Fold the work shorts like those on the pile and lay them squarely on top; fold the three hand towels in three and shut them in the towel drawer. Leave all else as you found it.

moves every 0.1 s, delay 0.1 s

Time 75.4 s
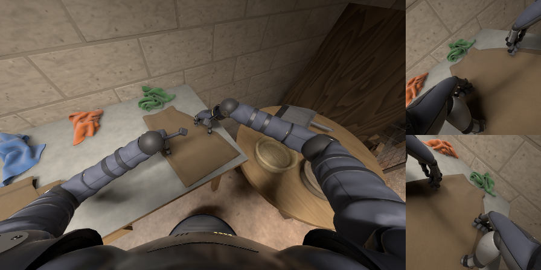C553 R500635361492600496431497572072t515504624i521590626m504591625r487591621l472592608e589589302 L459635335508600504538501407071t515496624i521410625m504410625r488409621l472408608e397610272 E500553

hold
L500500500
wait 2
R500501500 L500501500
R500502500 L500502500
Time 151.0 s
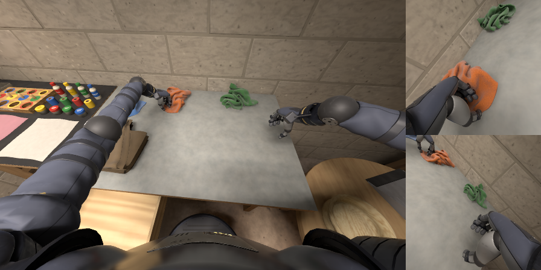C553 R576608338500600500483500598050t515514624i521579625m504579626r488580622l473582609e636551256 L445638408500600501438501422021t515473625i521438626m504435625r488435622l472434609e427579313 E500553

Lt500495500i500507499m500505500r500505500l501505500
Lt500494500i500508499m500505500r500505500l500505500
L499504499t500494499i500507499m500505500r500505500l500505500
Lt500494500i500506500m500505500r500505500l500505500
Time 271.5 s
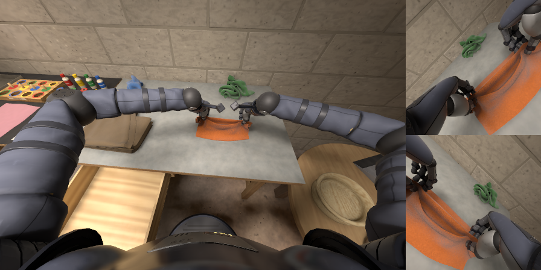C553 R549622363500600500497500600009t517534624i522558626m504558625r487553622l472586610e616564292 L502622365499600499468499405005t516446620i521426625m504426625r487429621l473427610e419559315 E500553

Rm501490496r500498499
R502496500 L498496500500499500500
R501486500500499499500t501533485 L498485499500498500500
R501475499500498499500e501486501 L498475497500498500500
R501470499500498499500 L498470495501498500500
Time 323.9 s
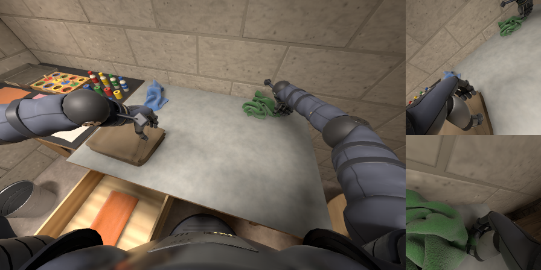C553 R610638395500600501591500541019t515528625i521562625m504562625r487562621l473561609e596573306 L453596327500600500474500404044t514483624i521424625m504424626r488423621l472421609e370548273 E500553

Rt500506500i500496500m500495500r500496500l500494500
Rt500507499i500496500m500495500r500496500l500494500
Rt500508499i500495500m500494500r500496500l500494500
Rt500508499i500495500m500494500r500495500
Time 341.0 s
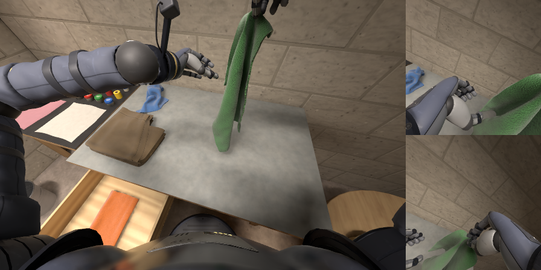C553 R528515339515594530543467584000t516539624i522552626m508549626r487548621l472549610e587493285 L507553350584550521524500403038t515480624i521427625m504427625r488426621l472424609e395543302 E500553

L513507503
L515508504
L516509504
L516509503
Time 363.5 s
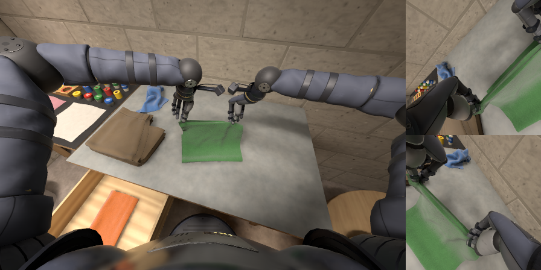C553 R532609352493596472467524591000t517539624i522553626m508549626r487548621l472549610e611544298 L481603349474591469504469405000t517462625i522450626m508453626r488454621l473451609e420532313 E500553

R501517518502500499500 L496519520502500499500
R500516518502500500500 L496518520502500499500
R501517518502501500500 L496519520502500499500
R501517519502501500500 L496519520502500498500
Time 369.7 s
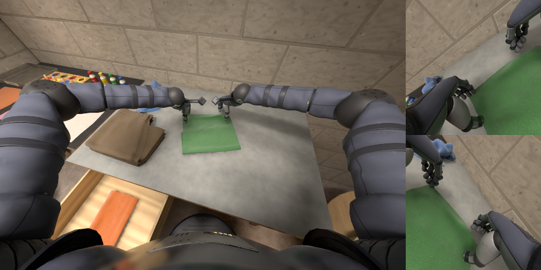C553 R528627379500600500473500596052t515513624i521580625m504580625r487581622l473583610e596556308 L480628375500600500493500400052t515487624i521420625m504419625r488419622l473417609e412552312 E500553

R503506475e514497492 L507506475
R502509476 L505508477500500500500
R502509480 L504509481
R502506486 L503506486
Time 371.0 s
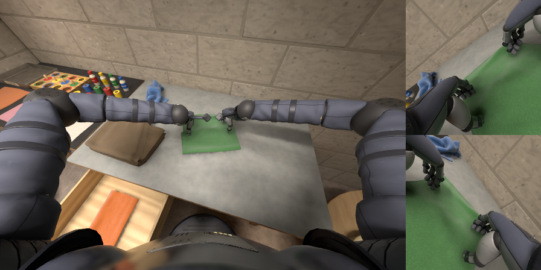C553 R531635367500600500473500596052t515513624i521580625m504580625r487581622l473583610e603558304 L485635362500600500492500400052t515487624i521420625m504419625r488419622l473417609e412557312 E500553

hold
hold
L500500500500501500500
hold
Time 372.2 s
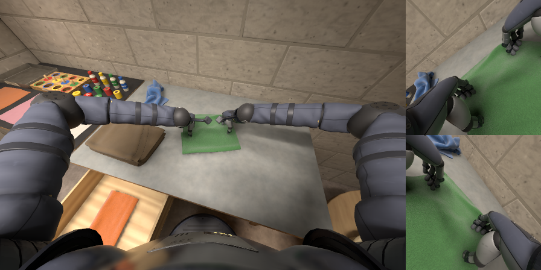C553 R531638367500600500474500596052t515513624i521580625m504580625r487581622l473583610e603560304 L486638362500600500492500400052t515487624i521420625m504419625r488419622l473417609e413559313 E500553

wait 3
R501504500t501500501 Lt501500500
hold
R500505500
L500503500
R501505500
R501505500500500500500t502500500
L500503501
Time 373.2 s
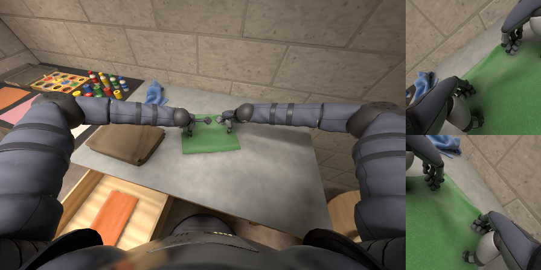C553 R531638367500600500473500596052t514513625i521580625m504580625r487581622l473583610e602560305 L486638363500600500492500400052t515486624i521420625m504419625r488419622l473417609e413559313 E500553

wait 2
Rt501504500i500496500m500496500r500496500l500498500 Lt500496500i500504500m500504500r500504500l500504500
Rt501505500r500495500l500497500 Lt500495500i500505500m500505500r500505500l500505500
Ri500495500m500496500r500495500 Li500505500m500505500r500505500l500505500
Ri500496500m500496500r500495500l500497500 L500504501i500505500m500505500r500505500l500505500
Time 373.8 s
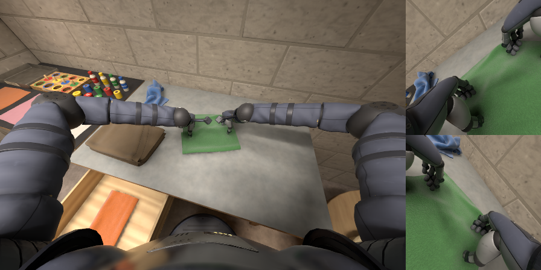C553 R531638367500600500473500596048t514514624i521577625m504577625r487577622l473581610e602560305 L486638363500600500492500400048t515486624i521423625m504423625r488423622l473421609e413559313 E500553

Rt501505500i500496500m500496500r500495500l500497500 Lt501495500i500505500m500505500r500505500l500505500
Ri500496500m500496500r500495500l500497500 Li500505500m500505500r500505500l500505500
Rt501505500i500496500m500496500r500495500l500497500 Lt501500500i500505500m500505500r500505500l500505500
Rt501506500i500496500m500496500r500495500l500497500 L499503501i500506500m500505500r500505500l500505500
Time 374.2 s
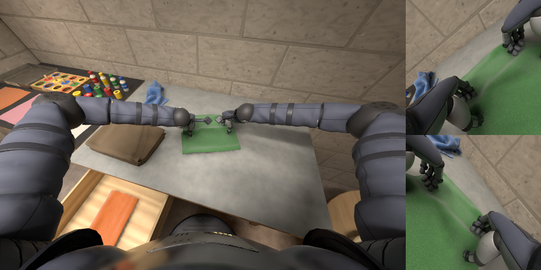C553 R531638367500600500473500596043t514514624i521572625m504573625r487571622l473577610e602561305 L486638363500600500492500400041t514485624i521429626m504429625r488429622l472427609e413559313 E500553

Ri500496500m500496500r500495500l500497500 Li500506500m500505500r500505500l500505500
Rt501502500i500496500m500496500r500495500l500497500 Li500506500m500505500r500505500l500505500
Ri500496500m500496500r500495500l500496500 L500504501i500506500m500505500r500505500l500505500
R501504501i500496500m500496500r500495500l500496500 Li500506500m500505500r500505500l500505500
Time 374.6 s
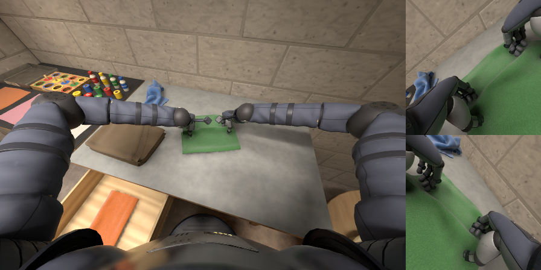C553 R531638367500600500473500596038t514515625i521567625m504568625r487565622l473573610e602560305 L486638363500600500492500400035t515485624i521435626m504435625r488435622l472433609e413559313 E500553

Ri500496500m500496500r500495500l500495500 Li500507499m500505500r500505500l500505500
Ri500496500m500496500r500495500l500495500 Li500507499m500505500r500505500l500505500
Ri500496500m500495500r500495500l500494500 L499504500i500506500m500505500r500505500l500505500
Ri500495500m500495500r500494500l500494500 Li500505500m500505500r500505500l500505500
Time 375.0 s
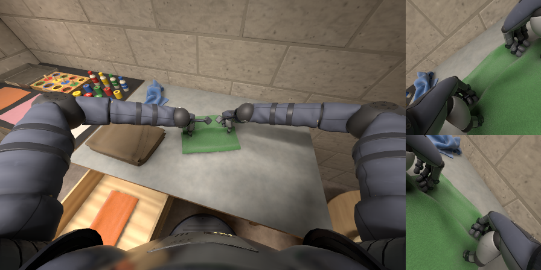C553 R531638367500600500473500596033t514514625i521562625m504562625r487558622l472567610e602560305 L486638363500600500492500400028t515486624i521444625m504442625r488442622l472441609e413559313 E500553

Ri500495500m500495500r500494500l500494500 Li500506500m500505500r500505500l500505500
Ri500495500m500495500r500494500l500494500 Li500506499m500505500r500505500l501506500
R501505500i500495500m500495500r500494500l500494500 Li500506498m500506499r500506500l501506500
Ri500495500m500495500l500494499 L500505500m500506500r500505500
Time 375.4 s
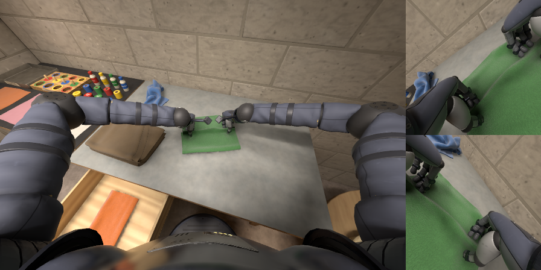C553 R531638367500600500473500596027t514514625i521556626m504556625r487550622l472559610e602561305 L486638363500600500492500400022t515485624i521450626m504448626r488449622l472448609e413559313 E500553

Ri500494500m500495500l500494499 Lt501488499i499503499m500501499
Ri500494499m500495500l501494500 Lt502475496i499509497m501503498
R501504501i500494498m500495500l501495500 L499504501t503463490i498515493m501507495
Rt501515499i499495498m500498499 Lt504465488i498517491m501509496
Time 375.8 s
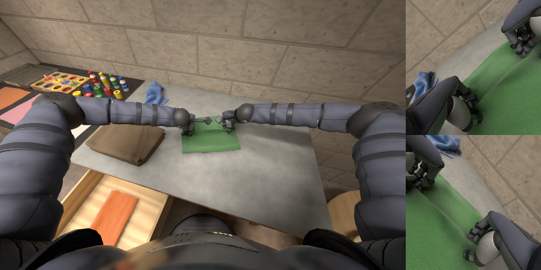C553 R531638367500600500473500596021t514515624i521551626m504551626r487547622l472552609e602561305 L486638363500600500492500400010t515478624i521453624m504451624r488453622l473451609e413559313 E500553

Rt503528495i499490496m500496497 Lt503468488i497517491m501511496
Rt504540488i498485493m501493495 L499504501
R501505501t504537486i497483491m501490495 Lt503468488
Ri497483491 Lt504467487
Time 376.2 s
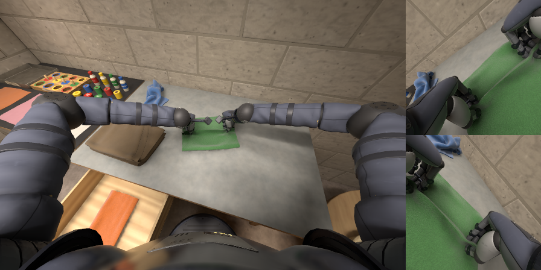C553 R531638367500600500473500596006t515527624i521546624m504548625r487547622l473549609e602561305 L486638363500600500492500400003t515472623i521454624m502454625r488453622l473451609e413559313 E500553

Rm500489495 L499505501
Rt503534487
hold
hold
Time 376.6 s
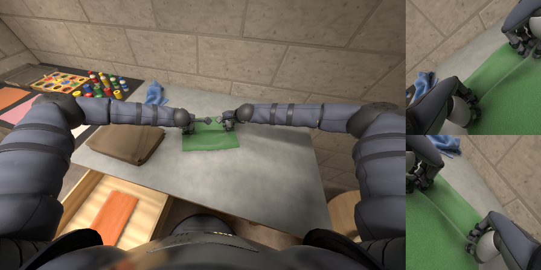C553 R531638367500600500473500596005t516528624i521547624m508548626r487547622l473549609e602561305 L486638363500600500492500400003t515471623i521453625m502454625r488453622l473451609e413559313 E500553

hold
R500498501t503534486 L499498501
R500490501 L498491501
R501480501 L498480502
R501472499 L499471500500499500500
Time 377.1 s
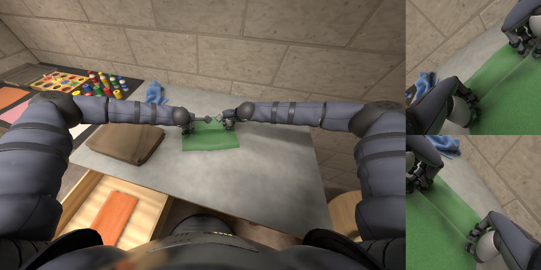C553 R531635367500600500474500596005t516528624i521547624m508548626r487547622l473549609e603560303 L485636362500600500492500400002t516470623i521453625m502453625r488453622l473451609e412558312 E500553

R500466498e506480497 L499466499t503468487e496478500
R501464498e505478498 L499465498
R501463499e505479496 L500463499e498486499
R501464497e505481496 L500463497e494480496
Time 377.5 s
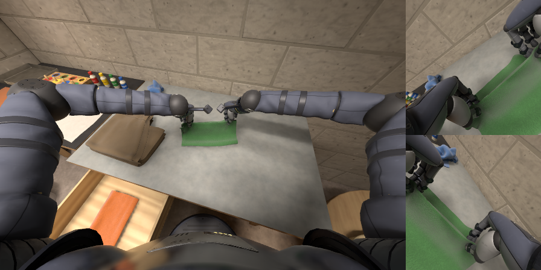C553 R531620366500600500474500596005t516528624i521547624m508548626r487547622l473549609e606551302 L485620362500600500493500400002t516470623i521453625m502453626r488453622l473451609e409550311 E500553

R500464495e505481495 L499464495e495476496
R500464493e504482495 L499464493e495478495
R499466492499500500500 L498466492t503467487e493481494
R497470490 L497471490499500500500
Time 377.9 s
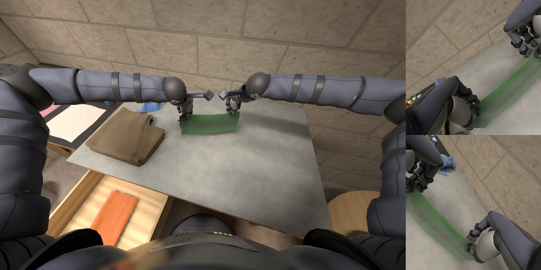C553 R531606364500600500474500596005t516528624i521547624m508548626r487547622l473549609e607544301 L485606360500600500493500400002t516470623i521452625m502453626r488453622l473451609e408542310 E500553

R496473486498500500500 L496473486498500500500
R495474482 L494475481
R493476476498500499500 L493475476498501500500
R492477472498500499500 L491477473
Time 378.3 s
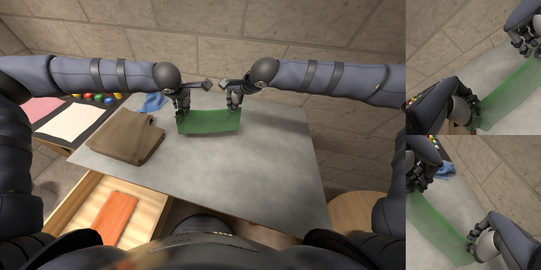C553 R529593356500600498474502596005t516528624i521547624m508548626r487547622l473549609e609537298 L483593351500600498492498400002t516469624i522452625m502453626r488453622l473451609e403534305 E500553

R491480471498500500500 L491480471498500500500e485485487
R491483471498500500500 L491483471498500500500
R493487475498500500500e499488497 L492488476498500500500
R495492481498500500500 L494492482498500500500
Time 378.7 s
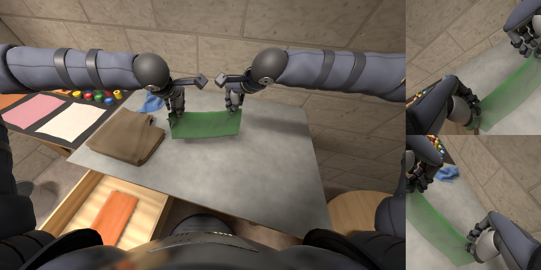C553 R525586344500600496474504596005t516528624i521547624m508548626r487547622l473549609e609533297 L479586340501600496492496400002t516469624i522452625m502453626r488453622l473451609e397530301 E500553

R497496490 L497496490
hold
hold
hold
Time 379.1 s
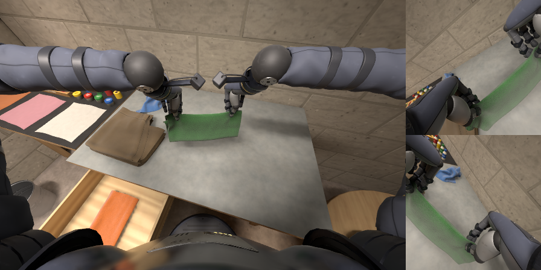C553 R524585341500600495474505596005t516528624i521547624m508548626r487547622l473549609e609532296 L478585337501600495492495400002t516469624i522452625m502453626r488453622l473451609e396529299 E500553

hold
hold
hold
hold
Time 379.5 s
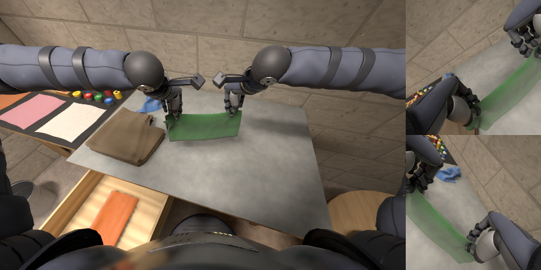C553 R524585341500600495474505596005t516528624i521547624m508548626r487547622l473549609e609532296 L478585337501600495492495400002t516469624i522452625m502453626r488453622l473451609e396529300 E500553

hold
hold
hold
hold
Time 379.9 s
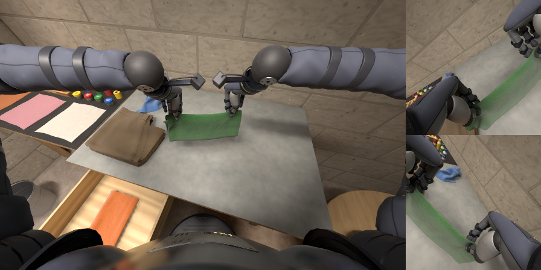C553 R524585341500600495474505596005t516528624i521547624m508548626r487547622l473549609e609532296 L478585337501600495492495400002t516469624i522452625m502453626r488453622l473451609e396529299 E500553

hold
hold
hold
hold
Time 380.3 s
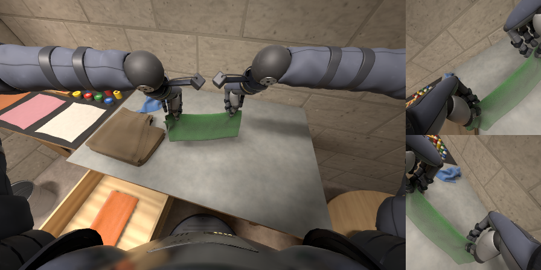C553 R524585341500600495474505596005t516528624i521547624m508548626r487547622l473549609e609532296 L478585337501600495492495400002t516469624i522452625m502453626r488453622l473451609e396529299 E500553

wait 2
B500500502
B500500508
B500500518
B500500527
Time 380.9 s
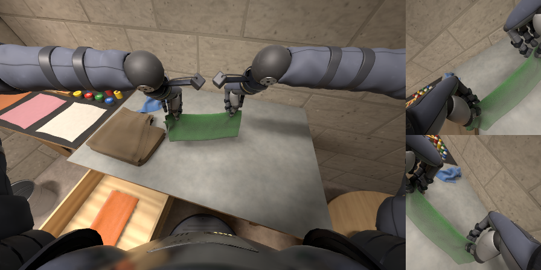C553 R524585341500600495474505596005t516528624i521547624m508548626r487547622l473549609e609532296 L478585337501600495492495400002t516469624i522452625m502453626r488453622l473451609e396529299 E500553

R498500500 L498500500 B500500535
B500500542
L498500500 B500500550
B500500557
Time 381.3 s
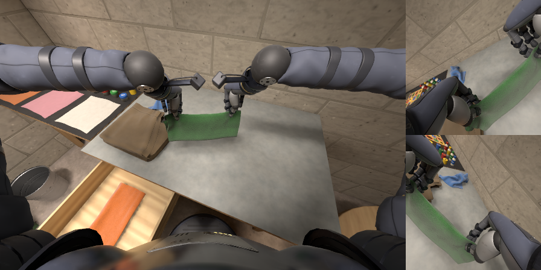C553 R524585341500600495474505596004t517528624i521547624m508548626r487547622l473549609e607532299 L478585337501600495492495400002t515469624i522452625m502453626r488453622l473451609e394529297 E500553

B500500563
B500500568
R499500500 L499499499 B500500573
B500500578
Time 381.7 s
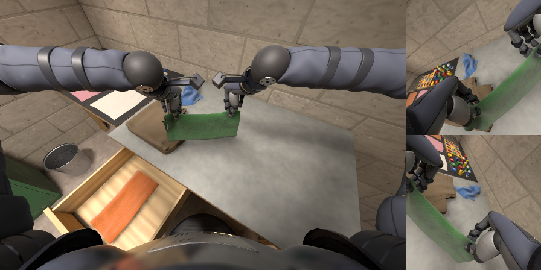C553 R524585341500600495474505596004t518528624i521547624m508547625r487547622l473549609e606532300 L478585337501600495492495400002t514469624i522452625m502453626r488453622l473451609e393529296 E500553

B500500581
R499499499 L499500499 B501500582
B501500583
Lt505468486 B500500584
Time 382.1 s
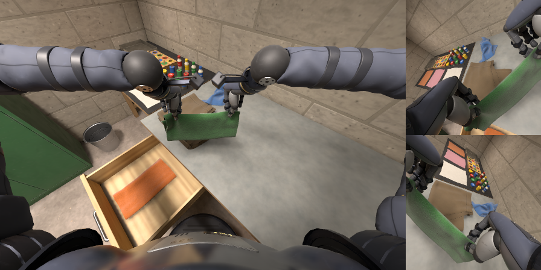C553 R524585341500600494474505596004t519528624i521547624m508547625r487547622l473549609e606532300 L478585337501600495492495400002t513469624i522452625m502453626r488453622l473451609e393529296 E500553

Rt500534486 B500500584
B500500582
B500500579
R501500500 B500500576
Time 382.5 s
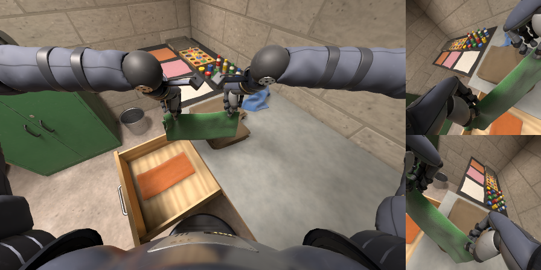C553 R524585341500600494474505596003t520529624i521547625m508547625r487547622l473549609e608531297 L478585337501600495492495400002t513469624i522452625m502452626r488453622l473451609e396529299 E500553

B500500572
B500500567
B501500560
B501500554
